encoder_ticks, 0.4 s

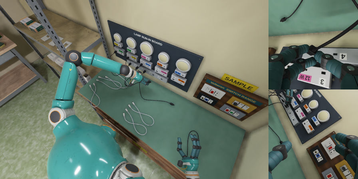R joints 50 130 -87 131 68 66 44, 380 -367 259, 80 60 7, 26 -46 85, 79, tips 0 -48 146, 12 47 147, -12 48 147. L joints 137 55 -122 100 89 -23 -31, 622 50 198, 53 -40 -75, 40 89 -20, 0, tips 0 10 144, 12 -14 147, -12 -1 142. Torso joints 435. Base. Camera 104 -300 1024, 40 38 -83, 61 -79 -7
2615,3528,1060,3540,2820,2795,2548,79,0,-48,146,12,47,147,-12,48,147,3609,2672,658,3188,3065,1788,1700,0,0,10,144,12,-14,147,-12,-1,142,435,0,0,2048

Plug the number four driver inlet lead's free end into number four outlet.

2615,3527,1060,3540,2820,2794,2548,80,0,-48,146,12,48,147,-12,47,146,3618,2672,679,3221,2847,1674,2061,0,0,-1,139,12,4,139,-12,1,141,435,0,0,2048
